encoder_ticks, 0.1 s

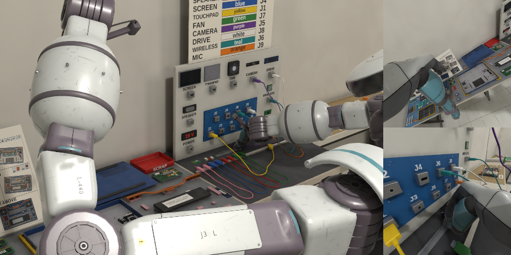R joints 110 43 -100 68 26 -56 135, 1027 -439 11, 59 9 -80, 35 -92 16, 0, tips 24 49 134, 28 64 135, 9 54 85. L joints 129 77 -55 110 86 -98 30, 608 461 482, 0 0 -100, -100 0 0, 119, tips 21 14 152, 30 -130 154, 6 -130 154. Torso joints 380. Base. Camera -397 959 887, 72 -58 -38, -63 -78 1
3300,2535,914,2821,2348,1411,3587,0,24,49,134,28,64,135,9,54,85,3516,2929,1419,3298,3030,935,2393,119,21,14,152,30,-130,154,6,-130,154,380,0,0,2048

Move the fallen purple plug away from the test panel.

3297,2532,916,2809,2349,1419,3583,0,25,53,132,29,60,133,9,54,84,3516,2927,1418,3298,3029,935,2394,119,21,14,152,30,-130,154,6,-130,154,380,0,0,2048
